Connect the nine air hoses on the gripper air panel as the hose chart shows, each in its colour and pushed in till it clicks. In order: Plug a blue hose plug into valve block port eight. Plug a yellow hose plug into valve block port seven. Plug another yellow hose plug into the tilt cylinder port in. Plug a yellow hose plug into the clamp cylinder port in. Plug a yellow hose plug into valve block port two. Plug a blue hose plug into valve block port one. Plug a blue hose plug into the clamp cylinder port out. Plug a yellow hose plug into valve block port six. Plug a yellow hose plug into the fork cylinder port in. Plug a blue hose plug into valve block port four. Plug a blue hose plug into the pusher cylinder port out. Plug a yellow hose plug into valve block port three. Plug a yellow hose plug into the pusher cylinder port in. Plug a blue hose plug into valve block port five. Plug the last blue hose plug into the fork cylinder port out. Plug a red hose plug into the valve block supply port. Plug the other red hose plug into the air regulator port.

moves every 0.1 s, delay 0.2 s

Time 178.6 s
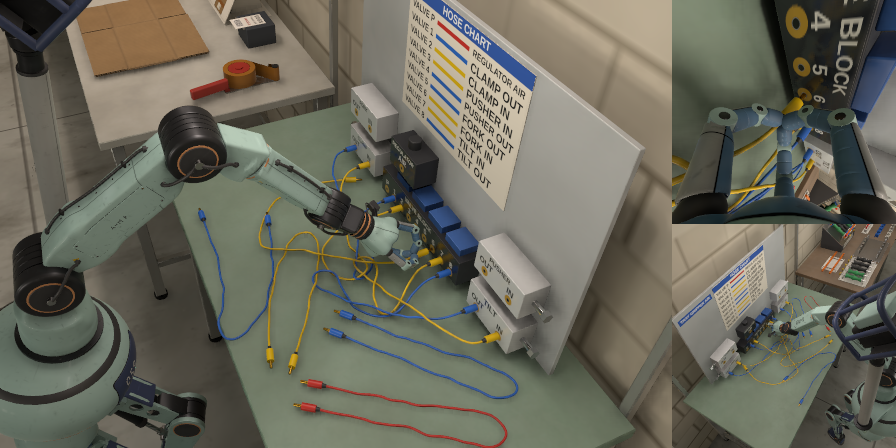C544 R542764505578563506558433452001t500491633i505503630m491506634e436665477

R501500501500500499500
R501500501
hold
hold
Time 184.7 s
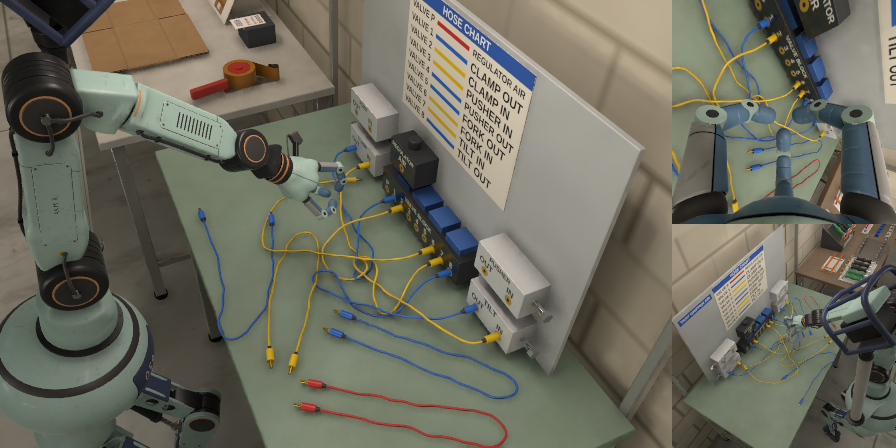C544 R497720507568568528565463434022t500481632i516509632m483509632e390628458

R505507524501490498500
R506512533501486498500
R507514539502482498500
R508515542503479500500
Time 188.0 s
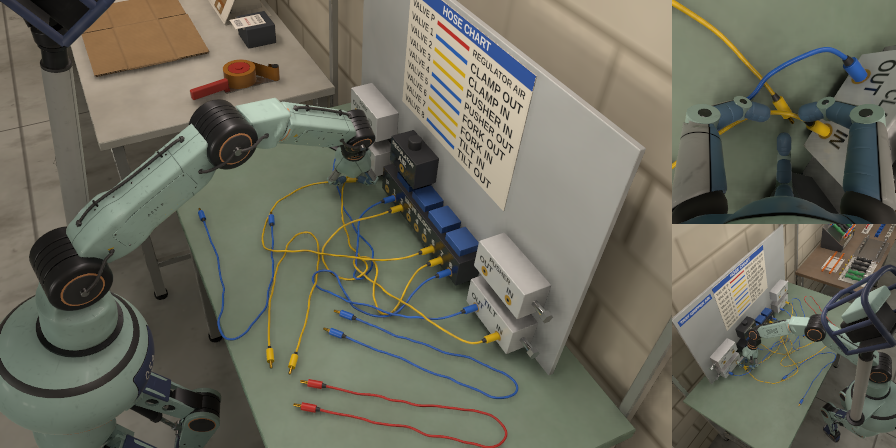C544 R508767579499589545586477546036t500475632i522513632m477513632e445678502

R500506502
R499506501
R499507501
R500507500t500498501
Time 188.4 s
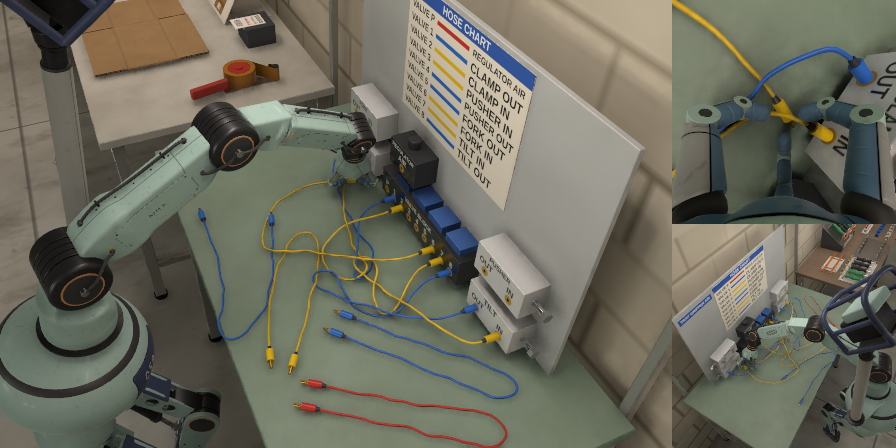C544 R508769580499589545586477546035t500475632i522513632m477513632e445680503

R501506500
R501505500t500499501
R500507500
R500500500
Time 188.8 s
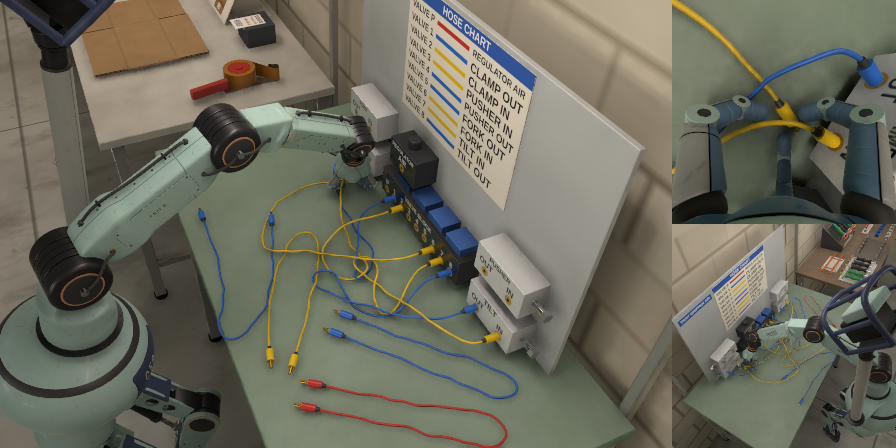C544 R508772580499589545586477546037t500473633i522513632m477513632e446681503

hold
hold
hold
hold
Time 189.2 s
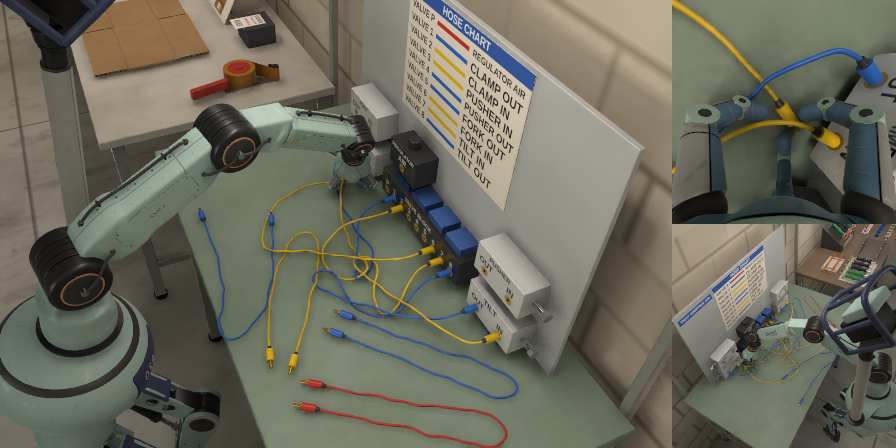C544 R508771580499589545586478546036t500474633i522513632m477513632e446681503

hold
Rt500505499i496497500m504497500
R500502500t500506499
R501503500
Rt500504500i496498500m504498500
Ri496498500m504498500
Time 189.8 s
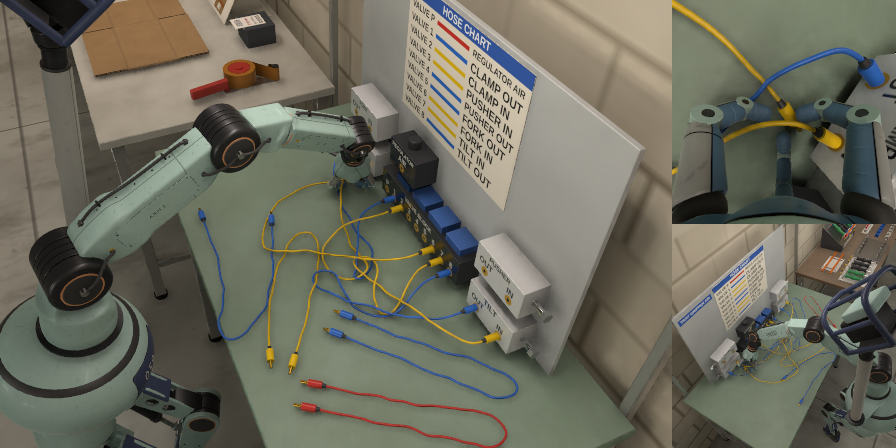C544 R508772580499589545586478546031t500477633i520512632m480512632e446681503

Rt500503500i496498500m504498500
Rt500503500i496498500m504498500
Rt500504500i500500501m504498500
Rt500504500i501500500m504498500
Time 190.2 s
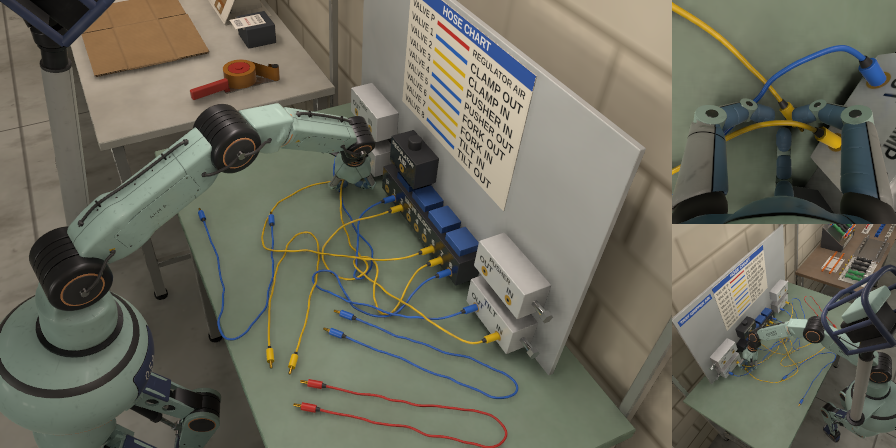C544 R508772580499589545586478546022t500480632i516509632m484509633e446681503

Rt500504500m504498500
Rt500504500m504497500
Rt500504500m504497500
Rt500504500m504497500
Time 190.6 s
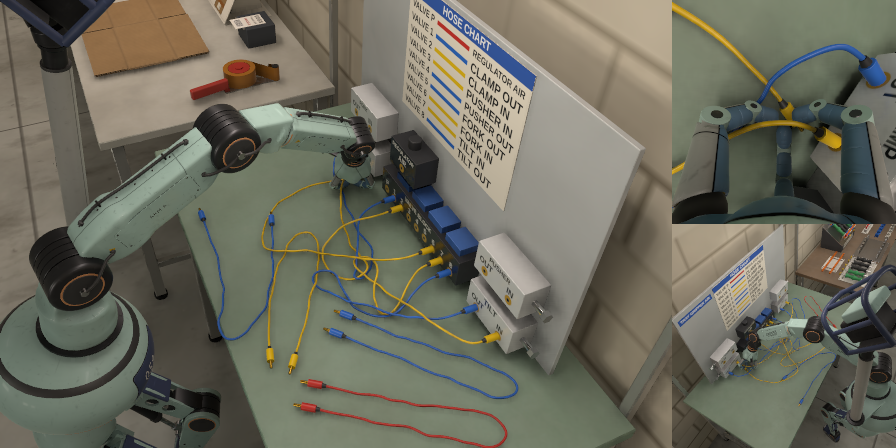C544 R508772580499589545586477546015t500485632i516509632m489507633e446681503

Rt500504500m505498500
Rt500504501m505498500
Rt500504501m505498500
Rt500505500m505497499
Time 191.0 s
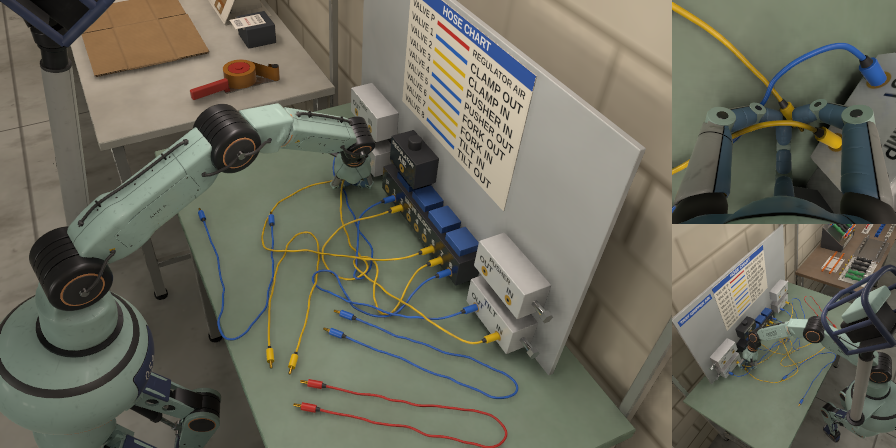C544 R508772580499589545586477546009t500489632i517509632m493504633e446681503

Rt500506499i499500500m505497499
Rt500507499i499500500m505497499
Rt500507498m505497498
Rt500503497i498499499m504497497
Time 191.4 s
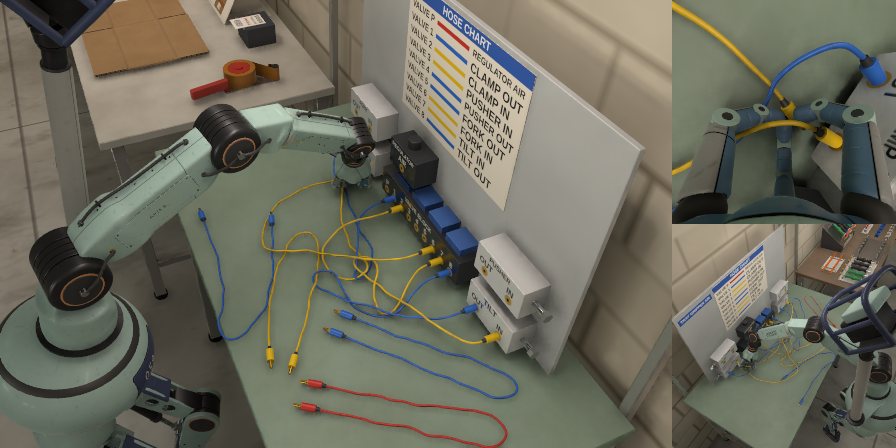C544 R508772580499589545586477546007t500492635i518510633m495503635e446681503

Rt500506495i494497497m507495494
Rt500506495i493496497m508494493
hold
hold
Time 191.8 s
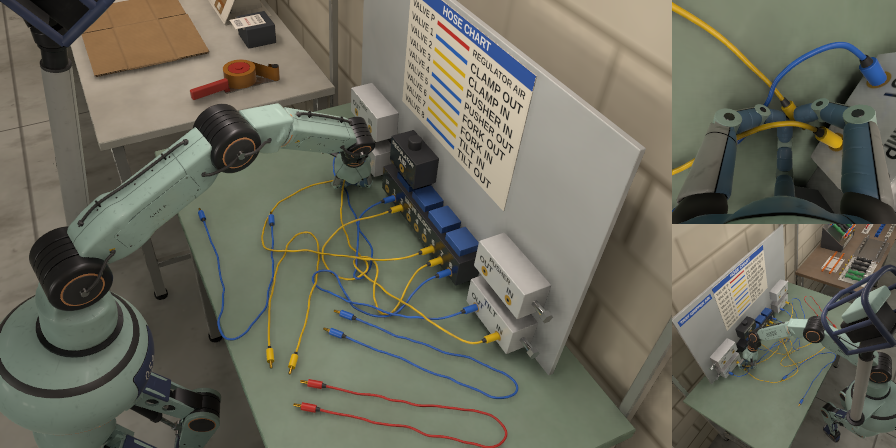C544 R508772580499589545586477546006t500494634i518510633m495504635e446681503

hold
hold
Rm507493494
Rt500503497i501501500m504495495
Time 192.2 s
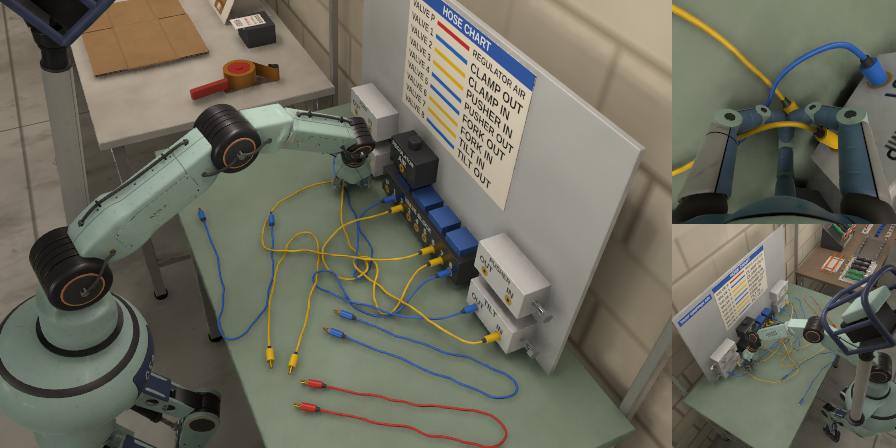C544 R508772580499589545586477546001t500494634i511507630m497505634e446681503

R500499500t500491499i507504502m493501498
R500498500t500480500i514508502m480509498
R500498500t500476501i515509502m477511499
R500498501t500477501m481510500
